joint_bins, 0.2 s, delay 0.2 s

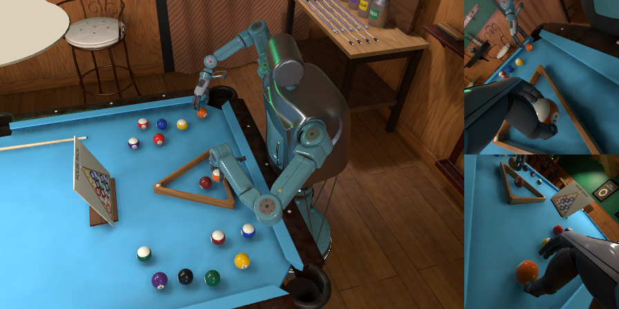R joints 67 107 -82 111 127 -37 -60, 363 -467 836, 0 1 -100, 77 64 0, 63, tips 15 7 124, 21 86 126, 4 86 126. L joints 71 36 -68 118 75 -72 -11, 410 51 849, 0 9 -100, -8 99 9, 51, tips 15 -13 124, 21 -80 125, 4 -79 125. Torso joints 223. Base. Camera 684 1186 2063, -20 -70 -68, -96 27 1

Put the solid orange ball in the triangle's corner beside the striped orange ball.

127 125 124 126 129 132 125 171 128 128 128 128 128 128 128 128 128 123 128 126 125 124 132 124 96 128 128 128 128 128 128 128 128 128 128 128 128 128
